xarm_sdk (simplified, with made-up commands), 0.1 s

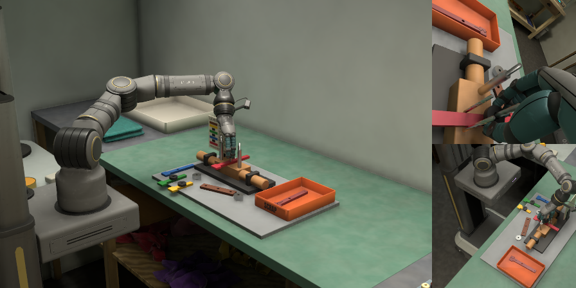R 511 -77 95, 0 0 -100, -59 -81 1, 18, tips 14 24 105, 20 55 106, 5 54 105. Base. Camera -522 -1301 711, 59 73 -34, 78 -63 -1
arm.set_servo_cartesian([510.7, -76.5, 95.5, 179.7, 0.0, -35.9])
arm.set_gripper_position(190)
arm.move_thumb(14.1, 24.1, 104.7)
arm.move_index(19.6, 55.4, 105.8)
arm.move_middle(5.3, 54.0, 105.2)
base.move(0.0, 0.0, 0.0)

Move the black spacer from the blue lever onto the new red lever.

arm.set_servo_cartesian([511.0, -77.2, 81.4, 179.7, -0.1, -35.9])
arm.set_gripper_position(203)
arm.move_thumb(14.1, 23.1, 104.7)
arm.move_index(19.6, 56.4, 105.8)
arm.move_middle(5.3, 55.1, 105.1)
base.move(-0.1, -0.1, 0.0)
